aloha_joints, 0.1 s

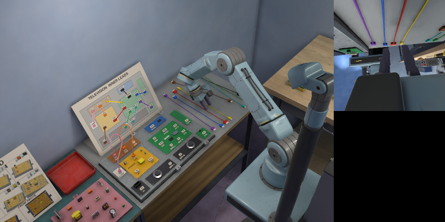R joints 14 54 11 84 -46 90 -34, 548 -103 67, -53 -12 -84, 22 -97 0, 25. Torso joints 573. Base. Camera -267 877 1343, 53 -46 -71, -71 -70 -7
[0.247, 0.946, 0.188, 1.470, -0.796, 1.568, -0.599, 0.35, 0.573, 0.000, 0.000, 0.000]

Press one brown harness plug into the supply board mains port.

[0.270, 1.041, 0.109, 1.333, -0.925, 1.755, -0.802, 0.35, 0.573, 0.000, 0.000, 0.000]
